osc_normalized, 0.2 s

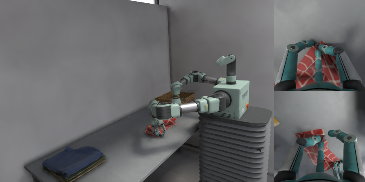R 450 30 862, -1 0 -100, -55 84 0, 18, tips 0 -4 144, 31 18 146, -7 10 145. L 447 321 795, -7 -2 -100, 22 97 -4, 13, tips 0 6 144, 23 -13 146, -7 -8 144. Base. Camera -369 1459 1492, 64 -73 -24, -76 -64 -8

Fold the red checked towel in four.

[0.015, -0.010, 0.031, -0.002, 0.002, 0.015, 0.95, 0.000, 0.000, 0.000, 0.000, 0.000, 0.000, 0.000, 0.000, 0.000, 0.001, 0.001, 0.086, 0.011, -0.024, -0.021, 1.00, 0.000, 0.000, 0.000, 0.000, 0.000, 0.000, 0.000, 0.000, 0.000, 0.000, 0.000, 0.000]
